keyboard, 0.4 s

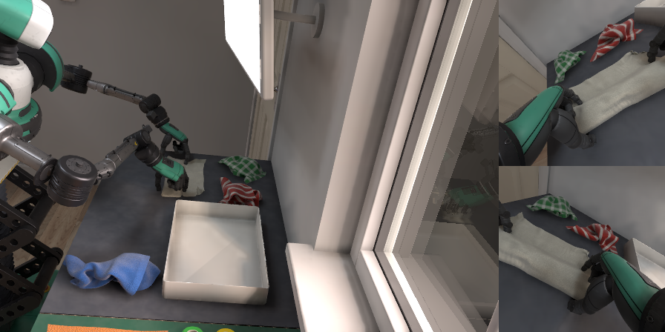R -150 792 1385, 1 98 22, 100 -3 8, 45, tips 16 5 124, 15 86 125, 6 44 74, -10 40 66, -22 40 60. L -169 794 1593, 1 98 -21, -100 0 -4, 46, tips 15 -4 124, 15 -86 125, 7 -43 74, -10 -40 66, -22 -39 59. Base. Camera 808, 6 44 90, 99 -13 0

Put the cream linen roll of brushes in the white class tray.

R> x3 thumb -1 -4 0 index -1 5 0 middle 1 0 2 ring 0 0 1 little -1 -1 1 L> x5 thumb -1 4 0 index -1 -4 0 middle 0 0 2 ring 0 0 2 little 0 0 1
